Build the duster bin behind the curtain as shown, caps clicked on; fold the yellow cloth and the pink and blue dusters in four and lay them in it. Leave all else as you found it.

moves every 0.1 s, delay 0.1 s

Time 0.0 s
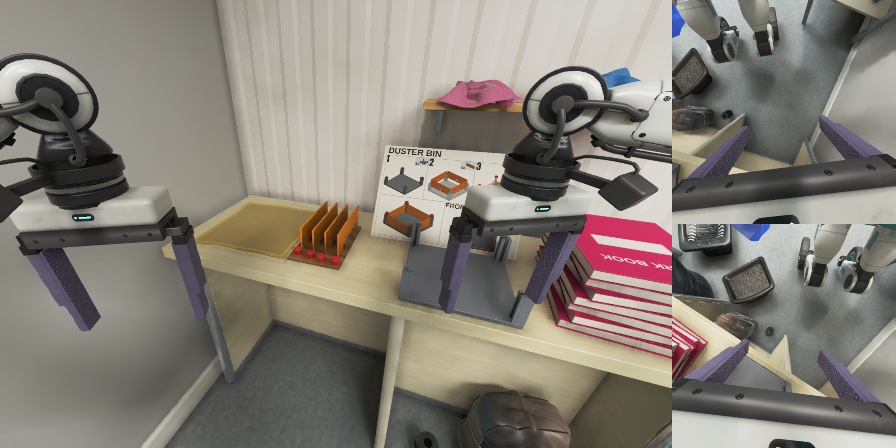C528 R555572326500600500401500486128e614516281 L436570317500600500401500486128e385514262 E492528

hold
E491500
E470499
E438497
E405495
E378494
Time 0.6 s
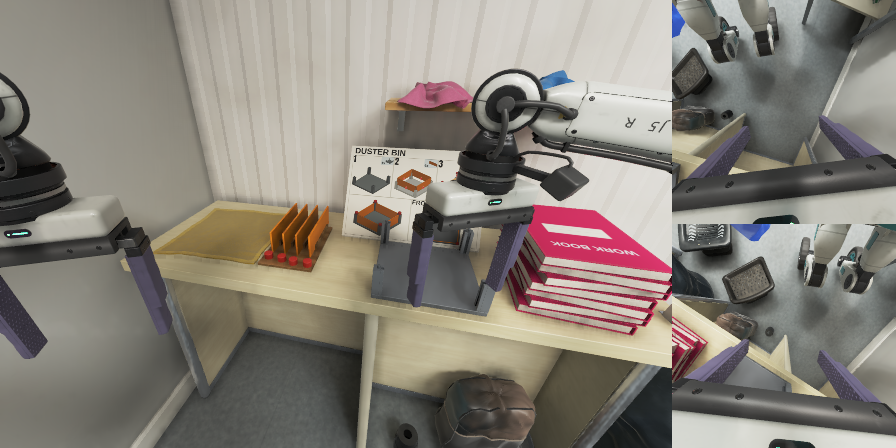C527 R539572334500600500404500471128e604516298 L422570306500600500405500470128e381514244 E483528

E360494
E354494
E359494
E377494
E405496
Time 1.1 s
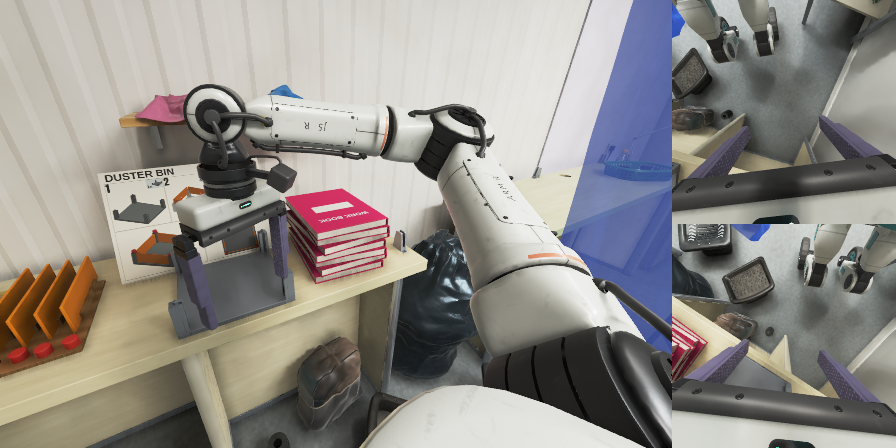C526 R457573333500600500450500414128e529516351 L390571233500600500450500413128e402515160 E441526

E441497
hold
hold
hold
hold
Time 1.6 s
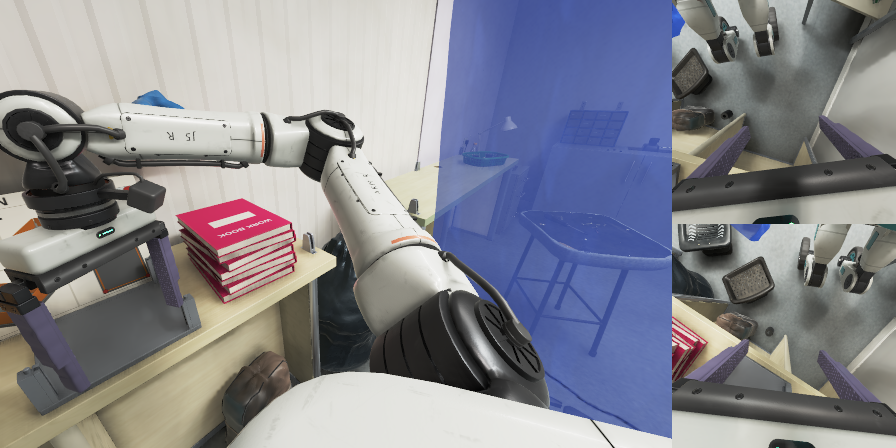C525 R431573318500600500474500403128e496517354 L393571204500600500475500403128e424515137 E425525

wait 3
E507500
E523500
E545500
E570500
E593500
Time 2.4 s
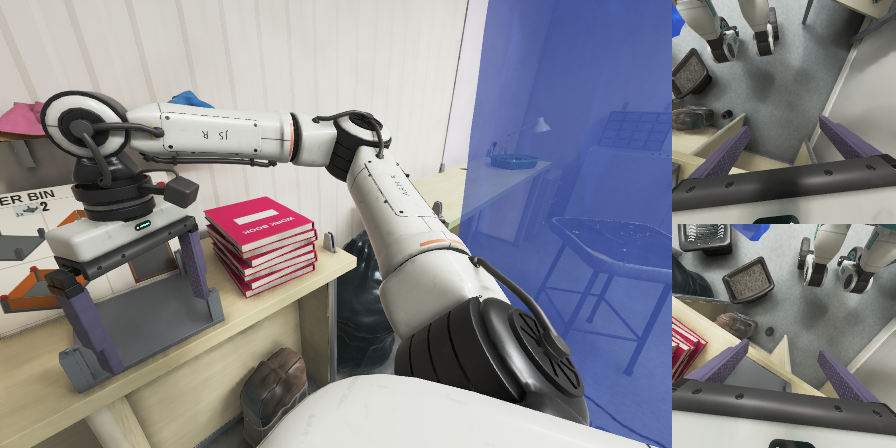C525 R441573325500600500463500407128e510517354 L391571217500600500464500407128e414515146 E432525

E616500
E635500
E652500
E665500
E674500
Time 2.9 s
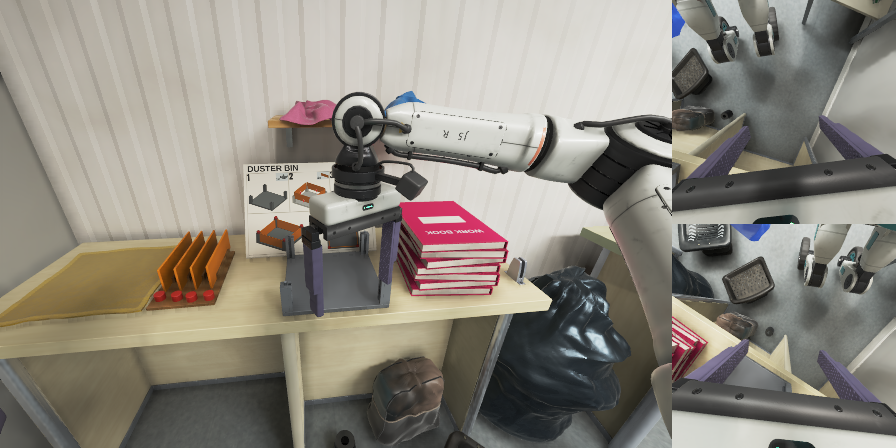C525 R516573340500600500413500451128e587517318 L408571288500600500413500451128e381515218 E471525

E678500
E679500
E676500
E668500
E657500
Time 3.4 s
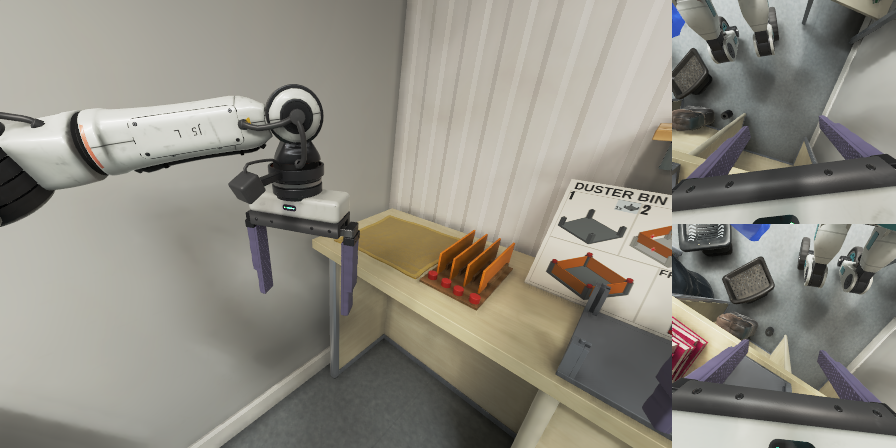C525 R600573278500600500410500544128e623517207 L496571337500600500410500544128e424515320 E526525

E642500
E623500
E602500
E578500
E552500
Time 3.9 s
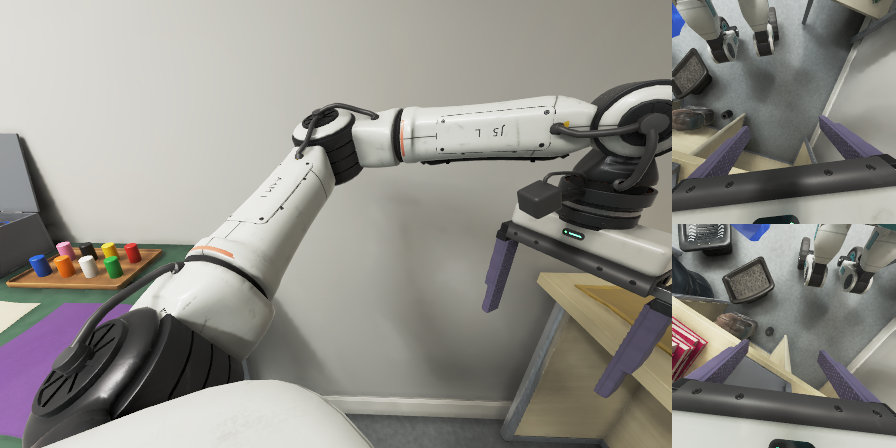C525 R608573200500600500461500592128e579517131 L568571313500600500460500592128e502515347 E567525

hold
hold
hold
hold
hold
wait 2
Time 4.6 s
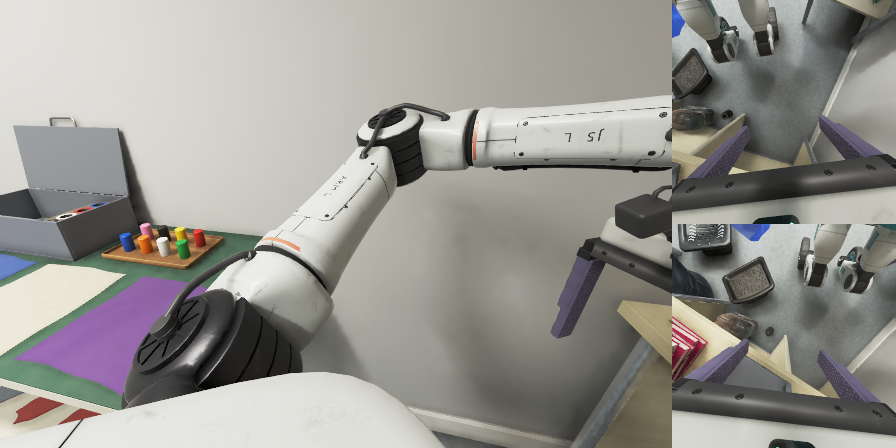C525 R603573185500600500473500596128e565517121 L579571303500600500473500596128e518515345 E575525

E497501
E481504
E455509
E424515
E394520
E370525
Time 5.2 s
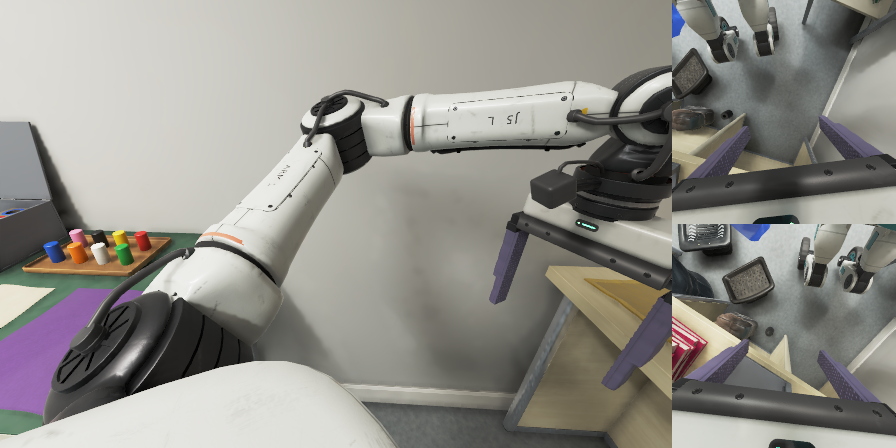C527 R610572209500600500454500589128e586516138 L561571318500600500453500588128e493514347 E563527

E352528
E342530
E340530
E347529
E363526
